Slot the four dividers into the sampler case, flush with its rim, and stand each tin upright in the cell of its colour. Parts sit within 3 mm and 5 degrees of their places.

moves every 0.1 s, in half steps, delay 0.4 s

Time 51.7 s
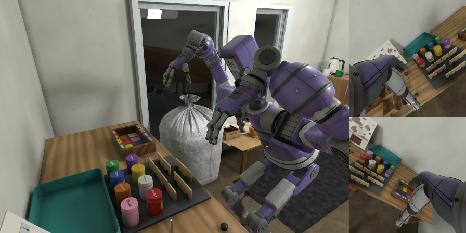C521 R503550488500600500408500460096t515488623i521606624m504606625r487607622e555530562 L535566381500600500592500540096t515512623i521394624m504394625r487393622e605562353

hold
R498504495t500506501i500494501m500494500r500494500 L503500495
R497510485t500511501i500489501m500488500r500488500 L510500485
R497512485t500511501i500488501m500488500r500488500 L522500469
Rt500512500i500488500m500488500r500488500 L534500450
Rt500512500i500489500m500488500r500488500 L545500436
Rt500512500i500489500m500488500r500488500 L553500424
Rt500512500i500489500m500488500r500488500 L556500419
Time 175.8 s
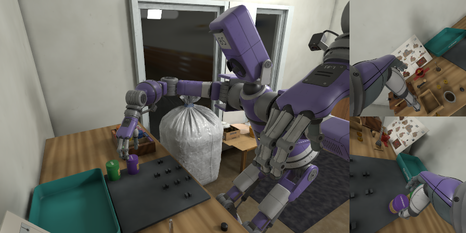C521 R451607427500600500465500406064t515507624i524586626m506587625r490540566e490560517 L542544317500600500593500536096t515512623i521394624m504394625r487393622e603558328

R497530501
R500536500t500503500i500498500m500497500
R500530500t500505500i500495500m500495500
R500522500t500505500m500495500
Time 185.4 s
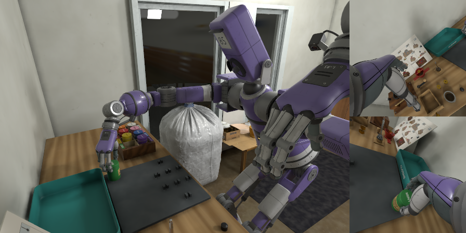C521 R433615418500600500484500401045t515516625i524576626m506576626r490540565e488567493 L542544317500600500593500536096t515512623i521394624m504394625r487393622e603558328

R505418516500502500500t501518497r500501497
R506424538500504500500
R511448568500506500500
R516476591500506500500r500501498
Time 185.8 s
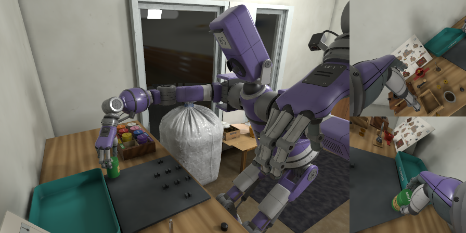C521 R433609418500600500484500401043t515517624i524575625m506575625r490540561e488564493 L542544317500600500593500536096t515512623i521394624m504394625r487393622e603558328

R517494601500508500500e517496605
R517500601501508498500e523498595
R519500602501508498500r500501499e528504591
R517500601501508498500e536506588
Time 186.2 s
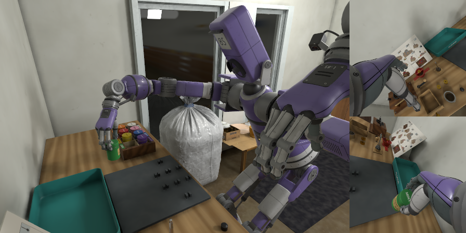C521 R435594426499600500481500402043t515517624i524575625m506575625r490541558e488557501 L542544316500600501593500536096t515512623i521394624m504394625r487393622e603558328

R517502594501508498500e533506573
R514500578498506499500e531506560
R508504555500504500500
R505510528
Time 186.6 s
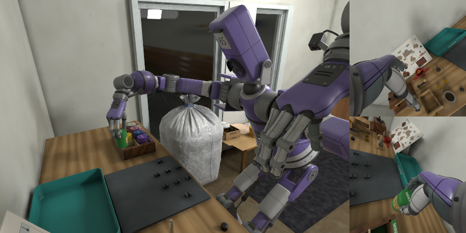C521 R439593451499600501474500403043t515517624i524575625m506575625r490543556e495557529 L542544317500600501593500536096t515512623i521394624m504394625r487393622e603558328

R502508508501500498500
hold
hold
R500500500
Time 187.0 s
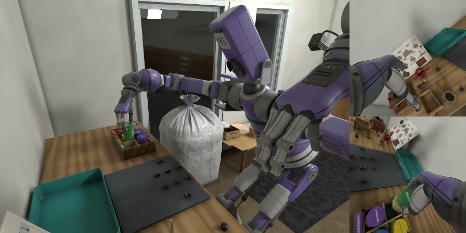C521 R441594465499600500470500404043t515517624i524575625m506575625r490543556e500558538 L542544317500600501593500536096t515512623i521394624m504394625r487393622e603558328

R500502500
R499508502
R498518503501502498500
R498536503
R497550501
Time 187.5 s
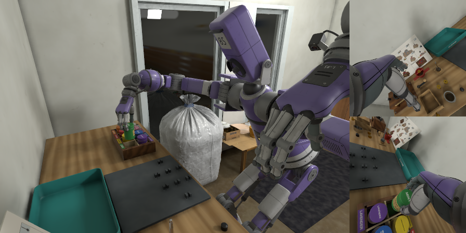C521 R441595467500600501470501404043t515517624i524575625m506575625r490543556e500559538 L542544317500600500593500536096t515512623i521394624m504394625r487393622e603558328

R500558500
R500558500
R500546500
R500532500e500504500
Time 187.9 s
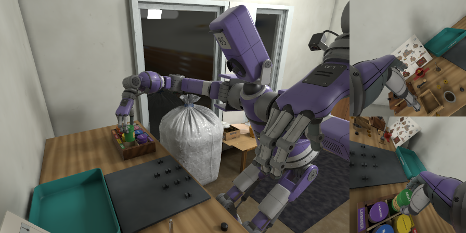C521 R441599467501600501470501405043t515517624i524575625m506575625r490543556e500560539 L542544317500600500593500536096t515512623i521394624m504394625r487393622e603558328

R500524500
R500516500
hold
hold
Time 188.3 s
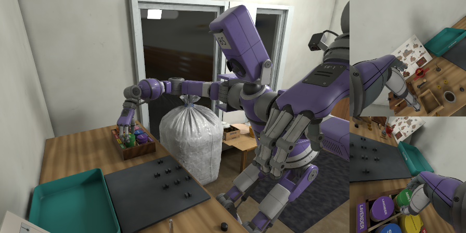C521 R441611467501600501470501405043t515517624i524575625m506575625r490543556e500565539 L542544317500600500593500536096t515512623i521394624m504394625r487393622e603558328

R500502500t502514498i499493499m500493499
Rt501505500i500498500m500498500
Rt500499500i500501500m500501500
Rt500499500i500501500m500501500
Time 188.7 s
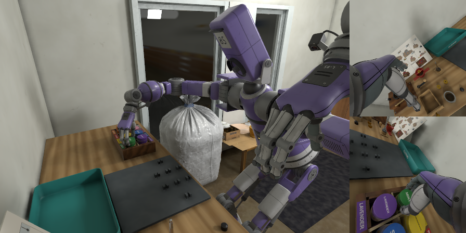C521 R441614467501600501470501405046t515515625i524576626m506576625r490543556e500565539 L542544317500600500593500536096t515512623i521394624m504394625r487393622e603558328

Rt500499500i500502500m500502500
Rt500498500i500502500m500502500
Rt500496500i500505500m500505500r500499501
Rt500497500i500504500r500499505
Rt500499500r500499505
Rr500499505
R500496500t500498500i499502500m500503500r500499505
R500486500t500495500i499505500m500506500r500499504
